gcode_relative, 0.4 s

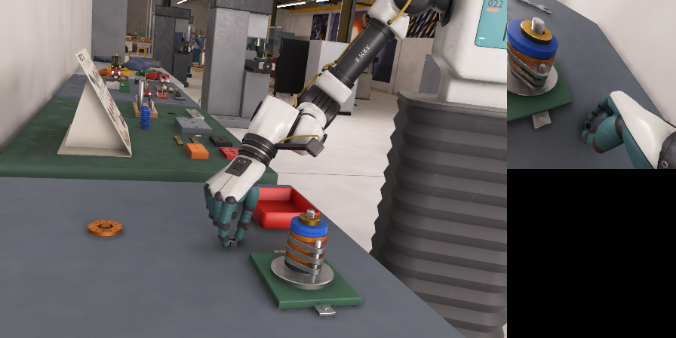R 427 -445 15, -1 -1 -100, 90 -43 0, 11, tips 15 28 124, 16 63 125, 7 45 63, -10 42 56, -22 42 51. Base. Camera 1173 -292 333, -95 -17 -25, -20 97 11

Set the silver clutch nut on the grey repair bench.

G91 G1 X-0.1 Y-0.8 Z4.9 A0.0 B0.0 C0.0 S17.3
M100 (thumb) 0.0 0.0 -0.1
M100 (index) 0.4 3.9 0.5
M100 (middle) -1.0 -1.8 7.6
M100 (ring) 0.0 -1.3 4.3
M100 (little) 0.7 -1.6 6.6
